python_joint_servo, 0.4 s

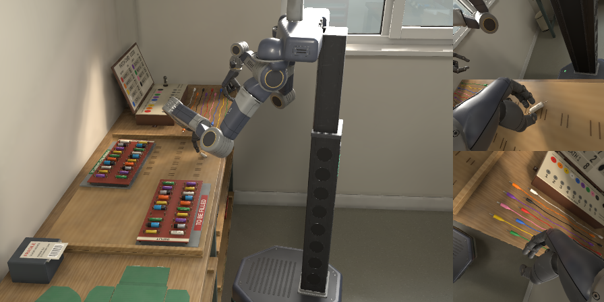R joints 71 26 -42 109 26 -115 -17, 343 -379 134, -43 0 -90, 90 0 -43, 20, tips 15 30 124, 24 64 125, 6 64 125, -10 40 66, -21 39 59. L joints 26 41 -66 76 74 -94 -89, 393 39 53, 0 -1 -100, 64 77 0, 17, tips 15 -31 125, 24 -63 126, 7 -63 126, -10 -40 66, -22 -39 59. Torso joints 683. Base. Camera -183 1812 965, 23 -87 -44, -97 -25 -1
right.servo_j([1.243, 0.458, -0.739, 1.894, 0.455, -2.011, -0.290])
right.gripper.move(0.020)
right.move_thumb(0.015, 0.030, 0.124)
right.move_index(0.024, 0.064, 0.125)
right.move_middle(0.006, 0.064, 0.125)
right.move_ring(-0.010, 0.040, 0.066)
right.move_little(-0.021, 0.039, 0.059)
left.servo_j([0.451, 0.717, -1.159, 1.330, 1.298, -1.646, -1.559])
left.gripper.move(0.017)
left.move_thumb(0.015, -0.031, 0.125)
left.move_index(0.024, -0.063, 0.126)
left.move_middle(0.007, -0.063, 0.126)
left.move_ring(-0.010, -0.040, 0.066)
left.move_little(-0.022, -0.039, 0.059)
torso.move(0.683)
base.move(0.000, 0.000, 0.000)

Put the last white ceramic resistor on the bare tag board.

right.move_thumb(0.015, 0.029, 0.124)
right.move_index(0.024, 0.065, 0.125)
right.move_middle(0.006, 0.065, 0.126)
left.servo_j([0.455, 0.711, -1.161, 1.339, 1.294, -1.649, -1.554])
left.move_thumb(0.014, -0.031, 0.125)
left.move_middle(0.006, -0.063, 0.126)
left.move_ring(-0.010, -0.041, 0.065)
left.move_little(-0.021, -0.039, 0.059)
